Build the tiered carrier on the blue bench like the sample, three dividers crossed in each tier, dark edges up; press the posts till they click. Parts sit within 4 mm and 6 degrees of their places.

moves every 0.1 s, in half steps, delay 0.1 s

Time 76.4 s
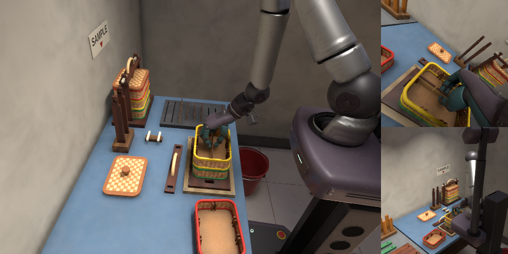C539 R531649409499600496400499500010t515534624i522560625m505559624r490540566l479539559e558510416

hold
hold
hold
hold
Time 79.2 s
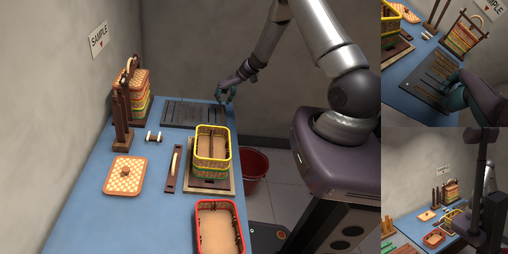C539 R551657488500600499400500505012t515533624i523560625m506560625r490540566l479539559e578529444

R503554506
R500540500e507532517
R500524500
hold
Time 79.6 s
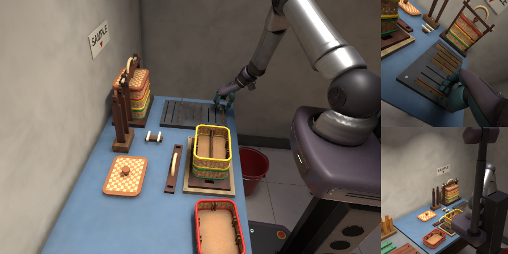C539 R551666490500600500400500506012t515533624i523560625m506560625r490540566l479539559e578537449

hold
hold
R502498498
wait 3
Rt500504500i499498500m499496499
hold
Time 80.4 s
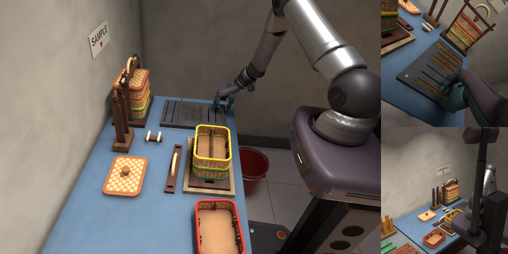C539 R551667490500600500400500506012t515533624i523560625m506560625r490540566l479539559e579538450

Rt500505500i499497500m499496499
Rt501506499i499497499m499496498
Rt501506499i499496499m499496499
Rt501507499i499496499m499496499
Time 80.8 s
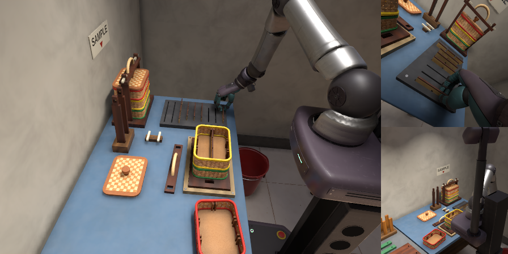C539 R551667490500600500400500506001t515539624i522556625m504555624r490540566l479539559e579538450

Rt501508498m500496498
Rt501510497i499496499m500495498
Rt501511496i499495498m501495497
hold
Rt502512496i500495498
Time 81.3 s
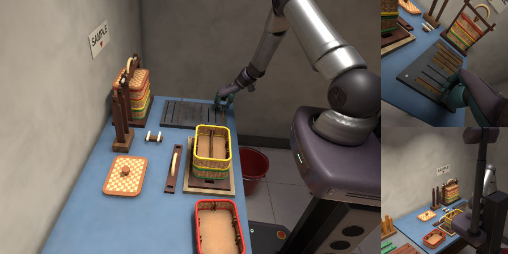C539 R551667490500600500400500506000t515541624i521555625m504555624r490540566l479539559e579538450

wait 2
R502478498
R499454496500498500500
R499426494500490500500
R498410486500480500500
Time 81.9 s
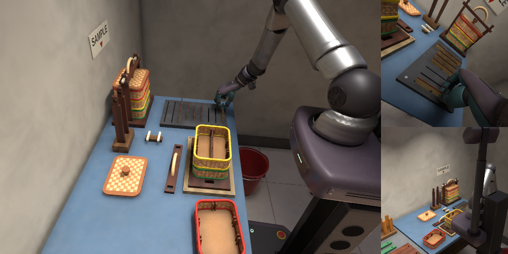C539 R551662489500600500400500505000t516541624i521555625m504555623r490540566l479539559e578534448

R493404469500468500500
R487406447498458500500
R479416426498452500500e488436453
R475426413498450500500e488440451
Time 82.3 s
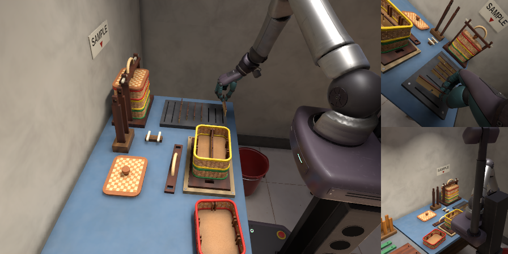C539 R549647483500600500401500485000t516541624i521556625m504555623r490540566l479539559e576524441

R471438402498448500500e486446452
R470448398498448500500e481450450
R467456392498446498500e477456451
R469460390498448498500
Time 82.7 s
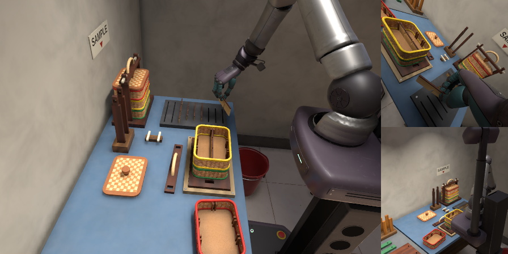C539 R545639470500600499408500461000t516541624i521556625m504555623r490540566l479539559e574517435

R468464388498448498500
R468468388498448498500
R466470388498448500500
R467470390498448500500
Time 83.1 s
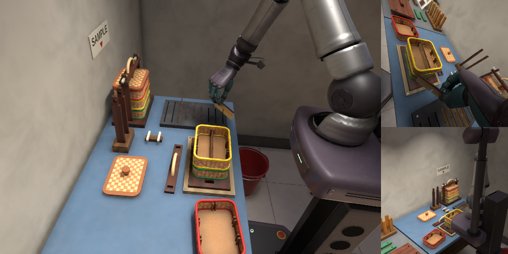C539 R539634453501600499422500437000t516541624i521556625m504555623r490540566l479539559e570510427

R467470390498448498500e483470448
R468470388498448498500
R468470388498446498500
R468470388498446498500
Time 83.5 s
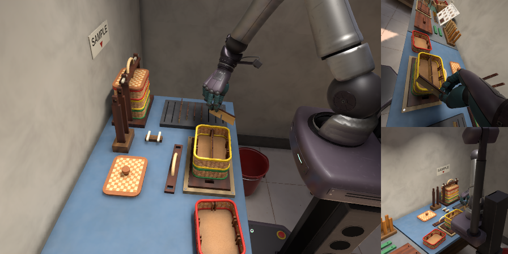C539 R534629435502600498443500418000t516541624i521556625m504555623r490540566l479539559e567506418

R466474388500448500500
R466478388500448500500
R468490388500448500500
R469502392500450498500e470498465
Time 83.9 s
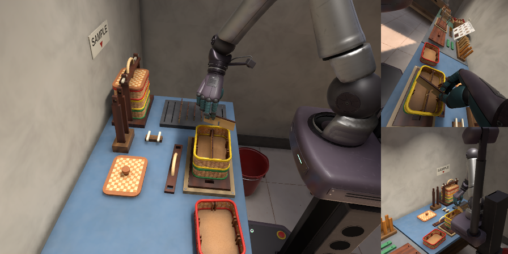C539 R528625418503600499469500405000t516541624i521556625m504555623r490540566l479539559e564502409

R476526411498454498500e460514482
R483544434498462498500e455528500
R492550463498474500500
R497544482
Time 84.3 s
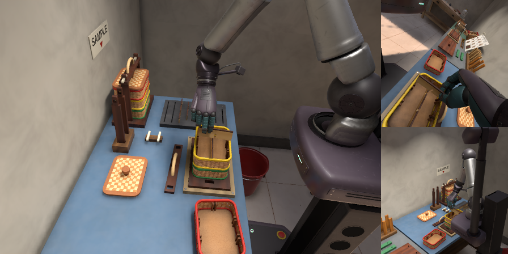C539 R524631404504600499495500400000t516541624i521556625m504555623r490540566l479539559e556504405

R501528494500494500500
hold
hold
hold
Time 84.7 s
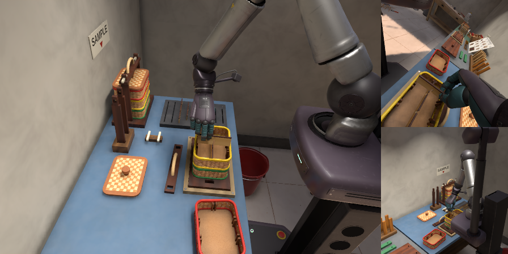C539 R524634403504600499497499400000t516541624i521556625m504555623r490540566l479539559e554507407

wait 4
R502504500502498502500
R502508500503496504500
R502512500
R502516500
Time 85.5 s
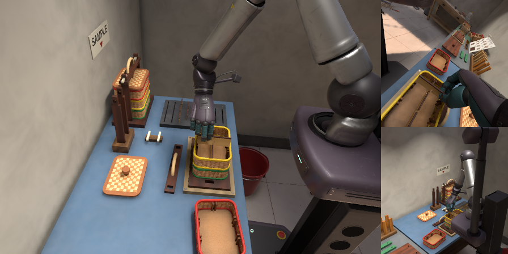C539 R524635403503600500498500400000t516541624i521556625m504555623r490540566l479539559e554507407

R502528502500498502500
R502542502
R502554500
R502558500
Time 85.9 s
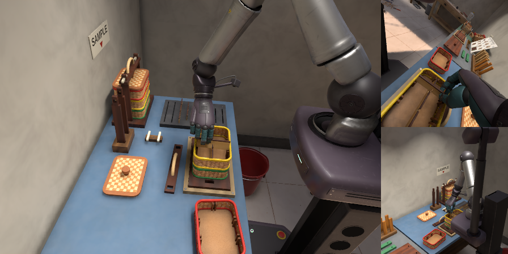C539 R524640403502600501500501400000t516541624i521556625m504555623r490540566l479539559e552509408

R502552500
R502542500
R502526500
hold
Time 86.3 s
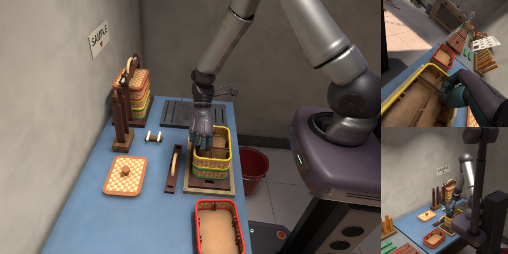C539 R524648403502600501500501400000t516541624i521556625m504555623r490540566l479539559e547516412

hold
hold
Rt500502499i500496498m500496498
Rt500501500i500499500m500499500
Rt500499500i500501500m500501500
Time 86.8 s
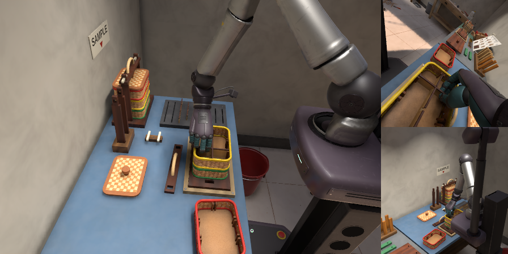C539 R524649403502600501500501400000t516540624i521556625m504555623r490540566l479539559e547516412

Rt500498499i500504500m500504500
Rt500498499m500504500
Rt500498500
Rt500496501i501500501m501500501
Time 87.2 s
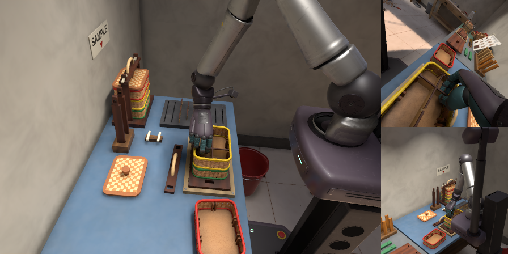C539 R524649403502600501500501400007t515537624i521559624m504559623r490540566l479539559e547516412

Ri501500500m501501501
Rt500497500i502501500m501501501
Ri501501500
Rm501501501
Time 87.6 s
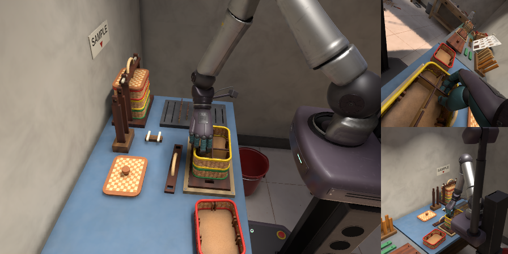C539 R524649403502600501500501400011t515534624i523560625m505559625r490540566l479539559e547516412

hold
hold
R502474500e515482495
R502450502500502500500e528464487
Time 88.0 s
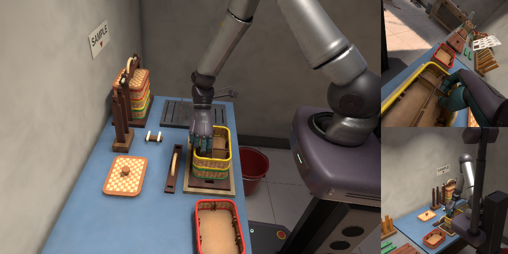C539 R524649403502600501500501400012t515533624i523560625m506560625r490540566l479539559e547516412

R502424510500514500500
R502414522500526500500
R504424548500538500500
R504444572500546500500
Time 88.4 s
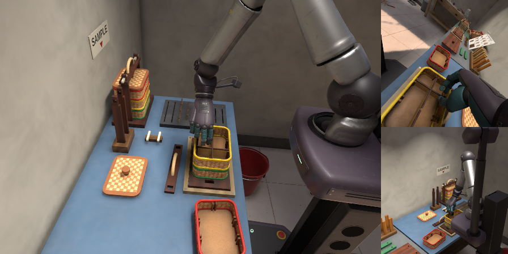C539 R524636406502600501489501401012t515533624i523560625m506560625r490540566l479539559e555507409

R506468592500548500500
R506486603500550502500e529502538
R504500607500550502500e524512547
R506510606500550502500
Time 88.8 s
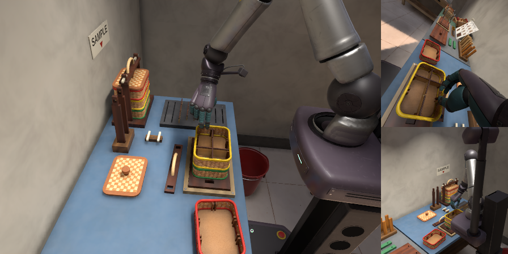C539 R524633421502600500463501407012t515533624i523560625m506560625r490540566l479539559e560507413

R506516606500550502500
R506522605500550500500
R506524605500550500500
R506526605502550500500
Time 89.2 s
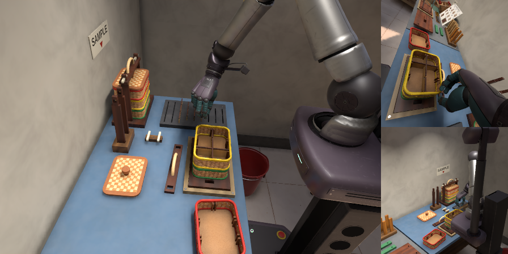C539 R525635436502600499442500419012t515533624i523560625m506560625r490540566l479539559e561510419

R506526605502550502500e516532548
R507526602502550502500e516534548
R507526602502550502500e518534548
R506526603502550502500
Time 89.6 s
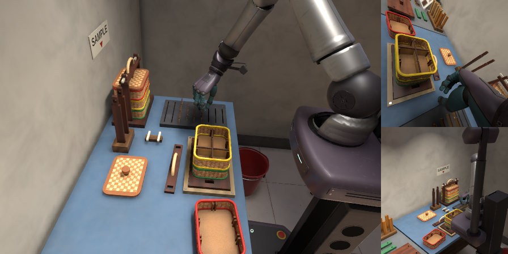C539 R525639452501600499422500437012t515533624i523560625m506560625r490540566l479539559e563515427

R506528603502550502500
R506528603502550502500
R505530601502550500500
R505534599500550500500
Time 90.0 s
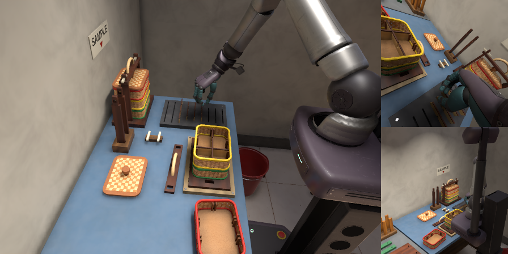C539 R526644469501600499408500461012t515533624i523560625m506560625r490540566l479539559e565521433

R504542597502552500500
R506550592502550502500e511552539
R505562576502550502500e511556539
R504570560502546502500e510558537
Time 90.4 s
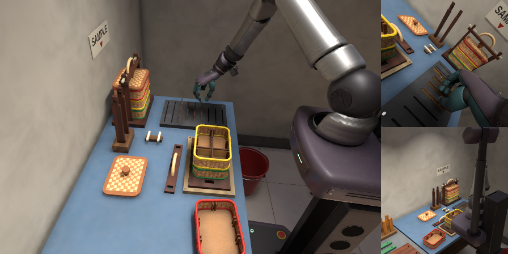C539 R526652486501600499400501491012t515533624i523560625m506560625r490540566l479539559e566531441

R504572536502534502500e505554532
R503568518502520500500e504550526
R503556506502510500500
R500542500
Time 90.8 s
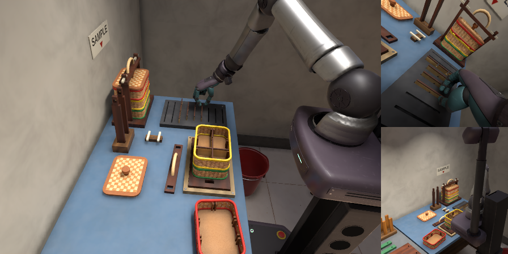C539 R527662491500600499400500505012t515533624i523560625m506560625r490540566l479539559e566537444

R500524498
R502512498
hold
hold
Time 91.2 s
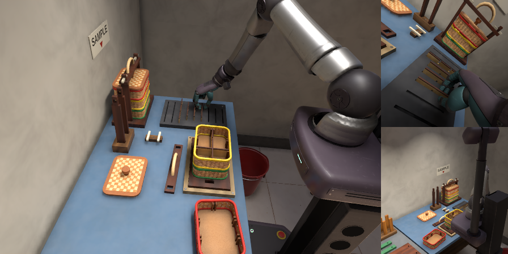C539 R527667491500600500400500506011t515533624i523560625m506559625r490540566l479539559e567541446

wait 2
Rt500505500i499498500m499497500
Rm499495498
Rt500505500i499498500
Rt501507499i499497500
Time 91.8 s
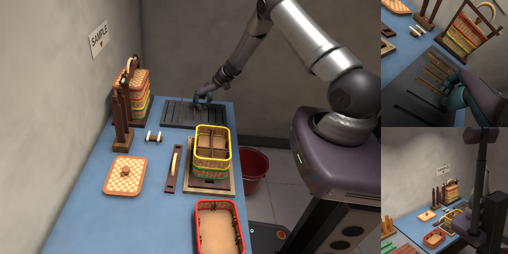C539 R527667491500600500400500506005t515537624i522559625m505555624r490540566l479539559e567542446

Rt501507498i499497499m500498499
Rt501510497i499496499m500497499
Rt501511497i499495499
Rt501511496
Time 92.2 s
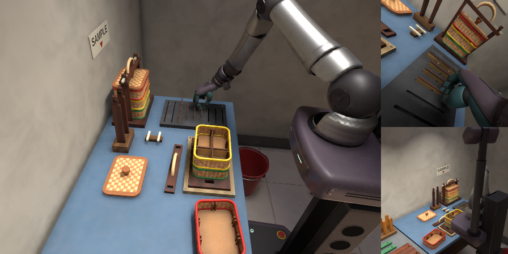C539 R527667491501600500400501506001t516540624i521556625m505556624r490540566l479539559e567542446

Rt500511496i500495498
hold
Rt500511496
hold
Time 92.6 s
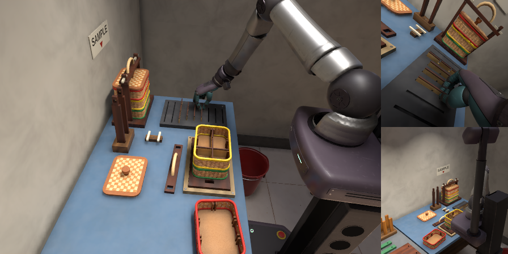C539 R527667491501600500400501506000t515541624i521556625m505556624r490540566l479539559e567542446

hold
hold
hold
R501496496
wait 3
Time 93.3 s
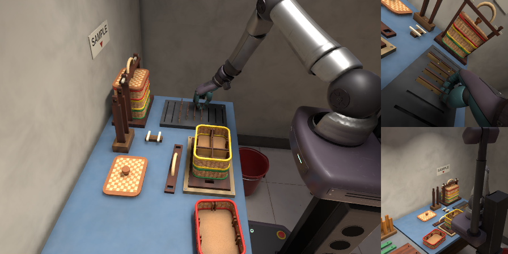C539 R527667491501600500400501506000t515541624i522556625m505556624r490540566l479539559e567541446

hold
R502478498
R502456498500498500500
R501430496500490500500
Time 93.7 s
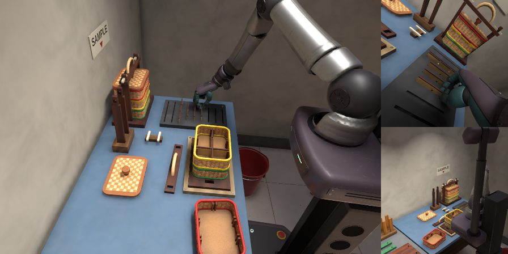C539 R527664491500600500400500506000t515541624i522556625m505556624r490540566l479539559e567539445

R502416489500482500500
R502410475498470500500
R501412459498460500500
R502420443498452500500
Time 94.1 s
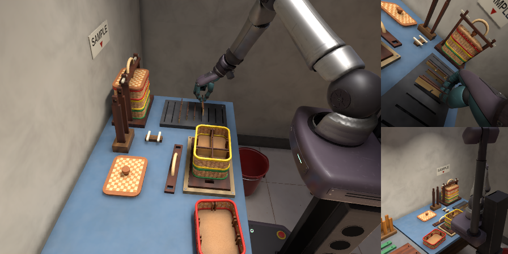C539 R527651488500600500400500493000t515542624i522556625m505556624r490540566l479539559e566531440

R500430431498448500500e500448467
R501438421498448500500e500450467
R501446415498448500500e500454465
R501450411498448498500e496456464
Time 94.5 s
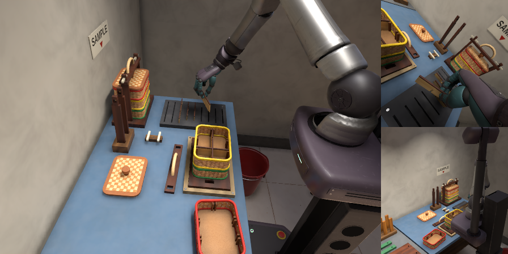C539 R526641477500600500406500466000t515542624i522556625m505556624r490540566l479539559e566523435

R500456407498448498500
R500460405498448498500
R500464405498448500500
R500466405498448500500
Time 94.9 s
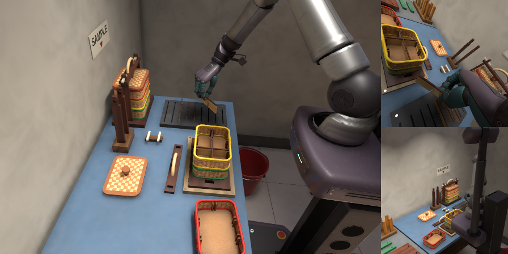C539 R526635464501600499418500443000t515542624i522556625m505556624r490540566l479539559e565518431

R499468403498448500500
R499468403500448498500
R499468403500448498500e494468456
R499470403500448498500
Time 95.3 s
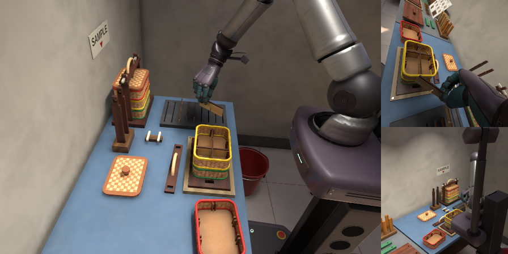C539 R525631449501600499437500423000t515542624i522556625m505556624r490540566l479539559e563512424

R501472402498448498500
R499474403498450498500
R499478403498450498500
R501488400498448498500
